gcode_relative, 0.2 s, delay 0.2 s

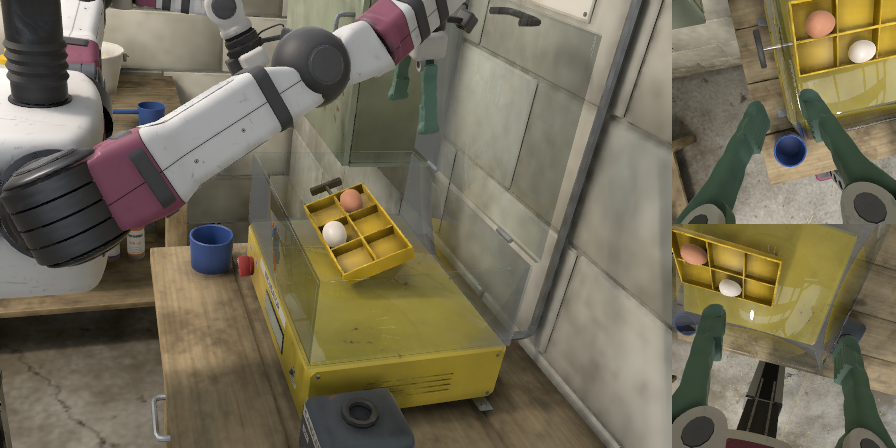R 539 21 462, 14 10 -98, 0 -99 -10, 100. L 426 375 339, 48 -16 -86, 1 -98 19, 30. Camera 131 -803 737, 32 83 -46, 95 -30 12

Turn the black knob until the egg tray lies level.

T1 G91 G1 X0.7 Y-1.0 Z11.9 A1.0 B-2.0 C-0.1 S100.0
T2 G91 G1 X9.5 Y19.1 Z-43.4 A-4.5 B-7.8 C-1.2 S30.5
